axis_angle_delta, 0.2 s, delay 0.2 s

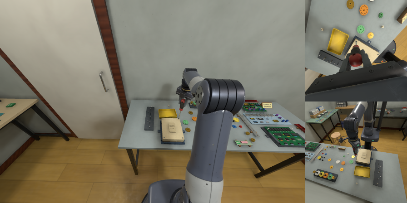R 580 -52 1026, 1 0 -100, -67 -74 -1, 31. Base. Camera 26 155 1505, 77 1 -64, 2 -100 0

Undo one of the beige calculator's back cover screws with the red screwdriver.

position: 0.1 0.0 -0.2; rotation: -0.01 0.00 1.00 53.3; gripper: 2.2
